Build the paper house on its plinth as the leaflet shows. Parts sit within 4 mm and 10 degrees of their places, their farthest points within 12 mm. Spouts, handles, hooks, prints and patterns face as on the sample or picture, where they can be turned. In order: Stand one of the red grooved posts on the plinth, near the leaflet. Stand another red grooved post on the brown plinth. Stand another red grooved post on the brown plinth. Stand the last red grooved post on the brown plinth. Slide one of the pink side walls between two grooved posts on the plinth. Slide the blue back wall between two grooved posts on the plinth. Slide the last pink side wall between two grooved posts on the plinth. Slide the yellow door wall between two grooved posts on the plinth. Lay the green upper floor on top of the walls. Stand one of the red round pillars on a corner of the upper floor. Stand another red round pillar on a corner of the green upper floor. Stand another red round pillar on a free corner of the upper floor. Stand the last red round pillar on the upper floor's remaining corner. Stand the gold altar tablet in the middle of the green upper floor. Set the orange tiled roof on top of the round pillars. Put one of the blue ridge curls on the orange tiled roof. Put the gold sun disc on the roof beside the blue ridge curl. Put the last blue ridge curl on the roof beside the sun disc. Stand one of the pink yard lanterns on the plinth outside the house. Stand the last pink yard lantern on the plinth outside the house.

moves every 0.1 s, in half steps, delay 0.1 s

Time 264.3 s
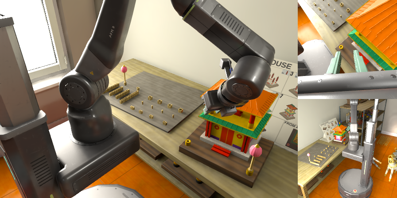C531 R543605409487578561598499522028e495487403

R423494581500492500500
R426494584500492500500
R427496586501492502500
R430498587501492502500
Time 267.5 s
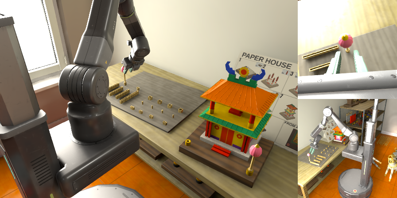C531 R467637553462577552581500558028e470507486

hold
hold
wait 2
R501498494
hold
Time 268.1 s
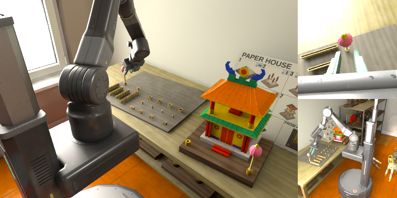C531 R467637553463577552581500558028e471507486

hold
hold
R495508506
R486522515
R477542527
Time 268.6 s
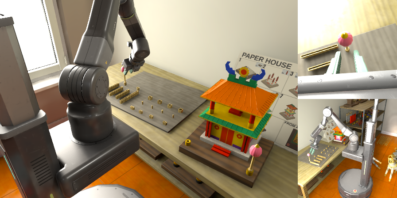C531 R466639554463577552581500558028e470509488

R472552533
R477544529
R483528520
R492512509
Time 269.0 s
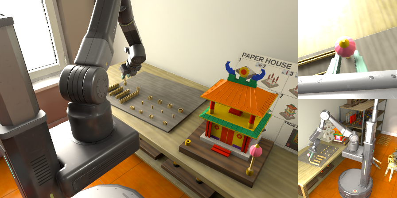C531 R461649560463577552581500558028e469517496

hold
hold
R500498497500500500472
hold
hold
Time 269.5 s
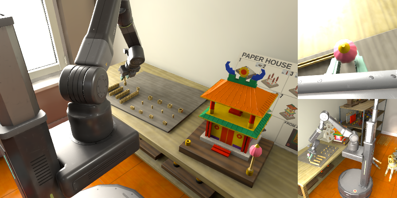C531 R460650561463577552581500558028e469518497

hold
hold
hold
hold
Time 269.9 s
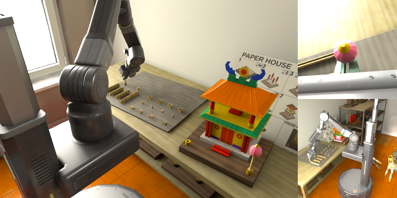C531 R460650561463577552581500558006e468518497

hold
R502484499
R502470496
R503460488
R507456475500502500500
R514456448497508500500
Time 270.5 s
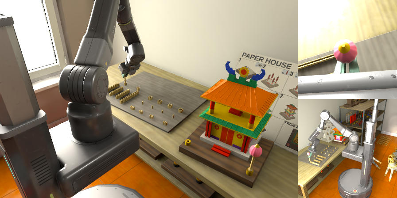C531 R461644560463577552581500558006e468512492

R519458421497512500500
R526460407499514498500
R529464401497514500500
R531468397496514498500
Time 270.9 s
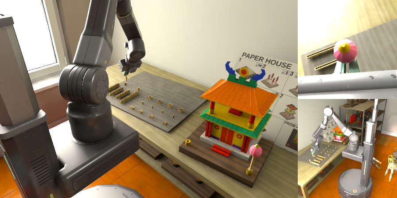C531 R465636546467577554586500552006e469503482

R534470398496514498500
R536472397497514500500
R537472398497514500500
R540474399499516498500
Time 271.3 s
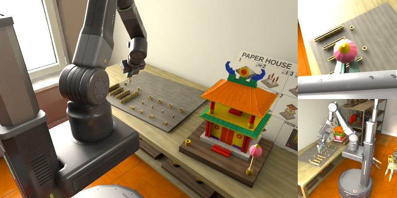C531 R472630525474579556591500542006e472493468

R541476400499516498500
R544478401499516498500
R545478402499514498500
R548478403500516500500
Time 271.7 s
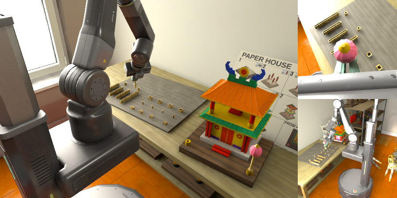C531 R481624503481579558595500531006e475487452

R551480403498516501500
R552482405499516498500
R555484405499516498500
R556484404500516500500
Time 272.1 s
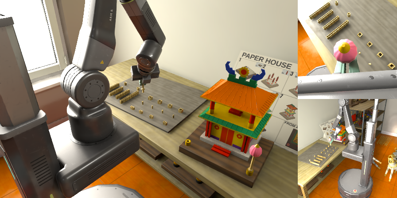C531 R491620483488579559598500520006e476482437

R557486406500516500500
R561488408500516500500
R562490409502516499500
R565492410502516499500
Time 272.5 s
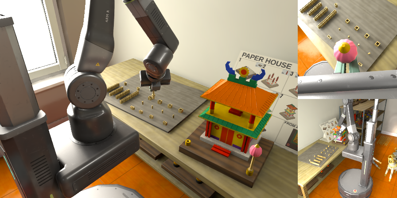C531 R505617460496579561600500507006e479481422

R568496410502516499500
R569500412500516500500
R570504413503516500500
R572512415503514500500
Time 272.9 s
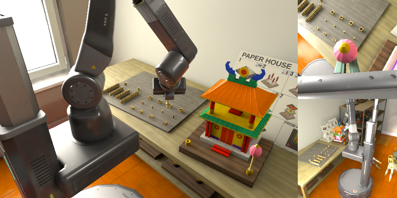C531 R517616443503578563600499497006e484482415

R570522419503514500500
R559540435502512499500
R544558452502510499500
R524574475500506500500
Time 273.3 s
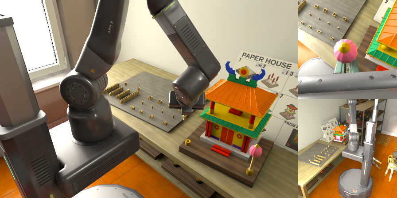C531 R531621427509576564599500487006e496488405

R507580492
R498564501
R498540501
R498518501
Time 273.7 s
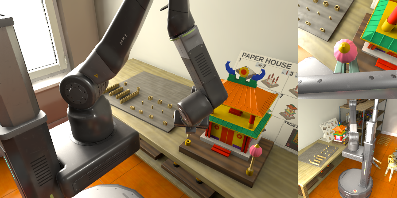C531 R535637424510576564599500484006e514500398

R498506501
hold
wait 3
R497498502
hold
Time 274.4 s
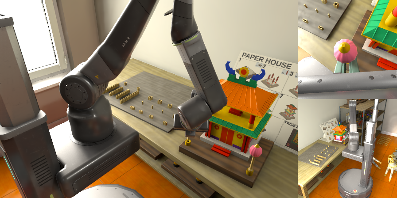C531 R535639424510576564599500484006e515501398

hold
hold
R498502501
R500506503
R500510503498500501500
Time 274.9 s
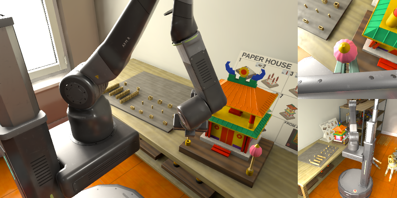C531 R534639424510576564599500484006e516502398

R498510501
R498510501
R500510500
R500510500
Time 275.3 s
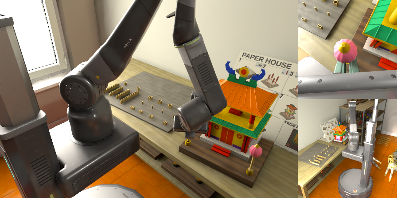C531 R535641424510577563599501484006e518503398

R498514501499500498500
R500516503
R498510501
R498510501
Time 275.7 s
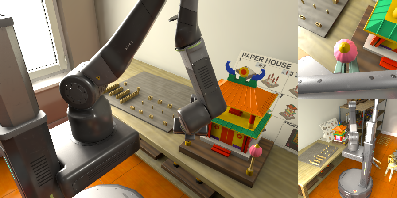C531 R535644424510577563599500484006e520505397

R498510501
R498508501
R500506503
hold
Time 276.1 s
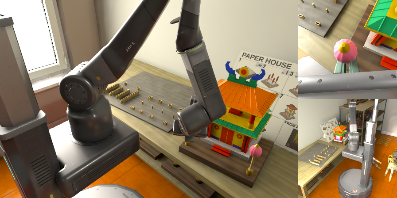C531 R534645424510577563599500484006e521506396

hold
R498500501500500500500
hold
hold
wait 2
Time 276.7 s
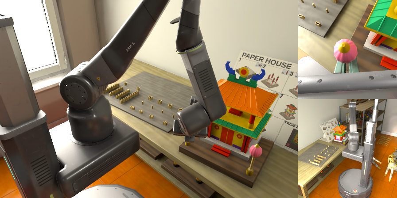C531 R535645424510577563599500484006e521506396

hold
hold
hold
R498500501500500500516
R498502501
R500506503498500501500
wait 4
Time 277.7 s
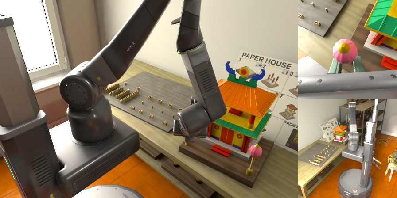C531 R535646424510577563599500484022e521507397

hold
hold
hold
hold
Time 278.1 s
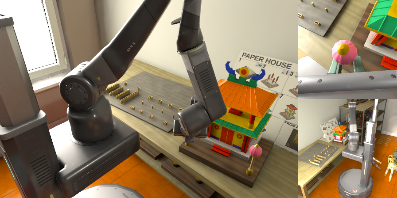C531 R535646424510577563599500484022e521507397

hold
R496490495
R495480486
R493464470
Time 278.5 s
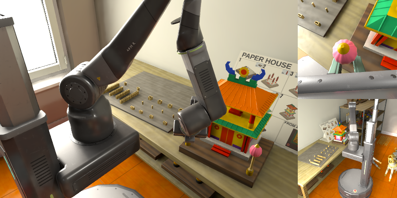C531 R535645424510577563599500484022e521506397

R493448460500500500540
R493434460500500500540
R495426469500500500540
R495422484500500500540
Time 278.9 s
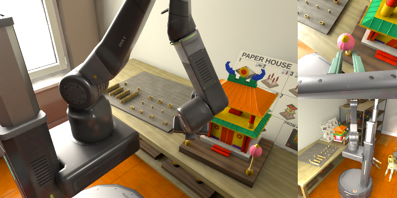C531 R533635416510577563599500484022e510498394

R496426495500500500540
R498446501500498500540
R500466503500498500540
R501484502500500500540
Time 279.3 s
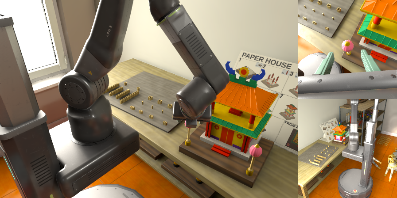C531 R533620414510577563599500484062e496489398

R498494501500500500540
R498500501
hold
hold
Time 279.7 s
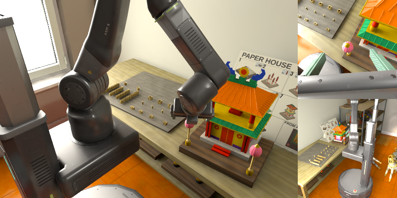C531 R533618414509577563599500485106e494488399

hold
hold
hold
hold
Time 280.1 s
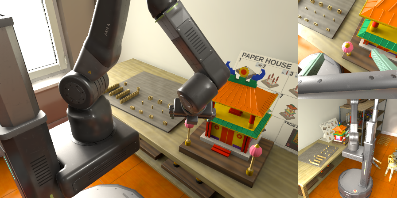C531 R533618414509577563599500485110e494488399

hold
hold
hold
hold
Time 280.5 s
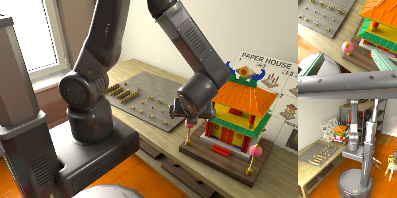C531 R533618414509577563599500485110e494488399

done
